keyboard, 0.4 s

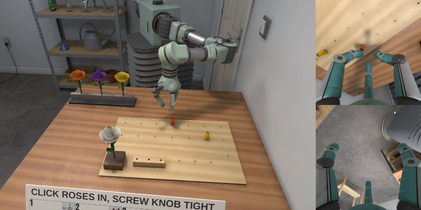R -443 328 1654, 0 100 0, 34 0 -94, 142, tips 0 -82 147, 71 41 147, -71 41 147. L 45 553 771, -1 100 0, -98 -1 21, 30, tips 0 23 146, 20 -12 146, -20 -11 146. Base. Camera 672, 0 58 81, 100 0 0

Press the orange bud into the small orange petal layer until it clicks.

L> d7 f18 s4 q1
